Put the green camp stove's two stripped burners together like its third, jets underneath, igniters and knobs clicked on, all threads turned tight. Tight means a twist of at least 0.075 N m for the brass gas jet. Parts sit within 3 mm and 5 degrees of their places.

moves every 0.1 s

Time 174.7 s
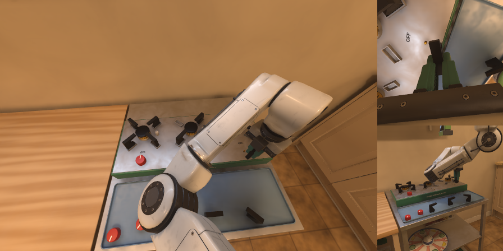C554 R555603298500600500557499418014e491574255 E510554

R472483546500480500500
R471495546501481501500e499489507
R472506543501484501500
R481517530501490500500
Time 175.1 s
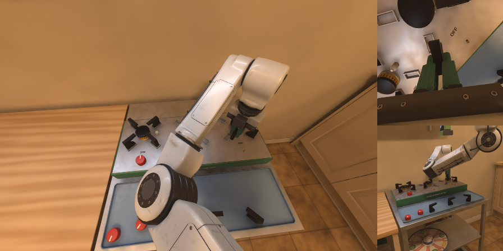C554 R545601314500600499575500434014e490569259 E510554

R490521516501495500500
R496515506
R499506502
hold
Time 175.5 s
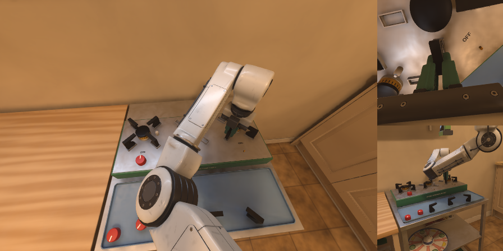C554 R542607319500600500578500437014e490570258 E510554

hold
hold
hold
R501499499
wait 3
R500501500
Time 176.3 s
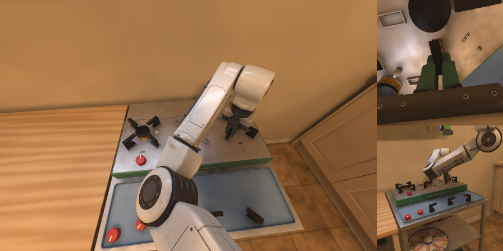C554 R542607319500600500578500437014e490570258 E510554

R500503500
R500506500
R500507500
R500507500
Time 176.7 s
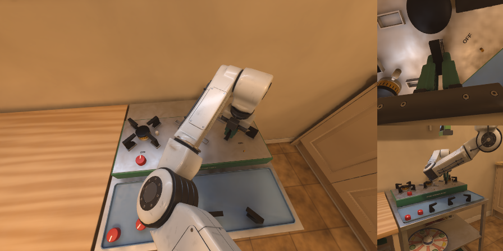C554 R542609319500600500578500437014e490571257 E510554

R500506499
R500504499
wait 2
R500501500500500500510
R500501500500500500508
hold
